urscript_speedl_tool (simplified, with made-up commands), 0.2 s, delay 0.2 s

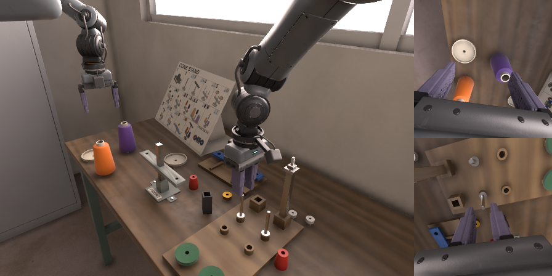R 91 406 528, 0 100 0, -77 0 -64, 28. L -377 344 911, 0 100 0, 87 0 50, 94. Base. Camera 528, 0 46 89, 100 -1 0

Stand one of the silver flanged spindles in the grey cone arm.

right: speedl(in_tool([0.002, 0.000, 0.036, 0.00, 0.00, -0.04]), a=5)
right: rq_move(180)
left: speedl(in_tool([0.000, 0.000, 0.000, 0.00, 0.00, 0.00]), a=5)
left: rq_move(0)
set_base([0.000, 0.000, 0.00])
